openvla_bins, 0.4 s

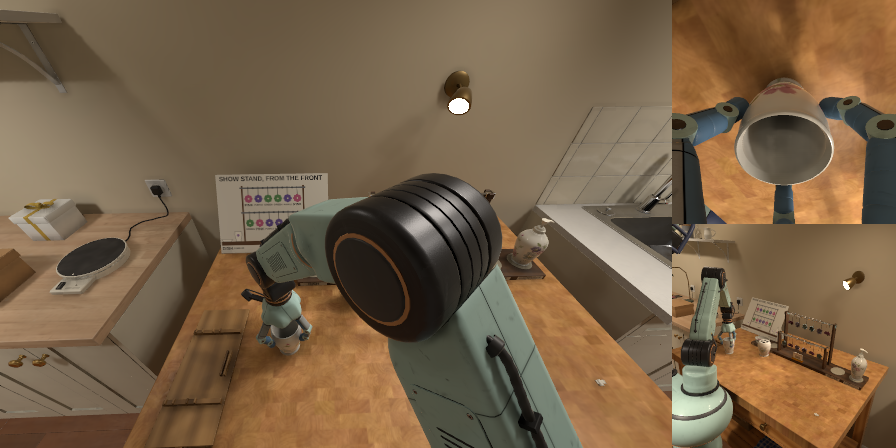R -127 277 635, 0 79 61, 74 -41 53, 70, tips 0 -44 146, 38 22 146, -36 20 147. Base. Camera 684, 0 -79 -61

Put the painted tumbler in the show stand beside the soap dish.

132 99 121 133 131 135 99 128 128 128 128 128 128 128 128 128 128 128 128
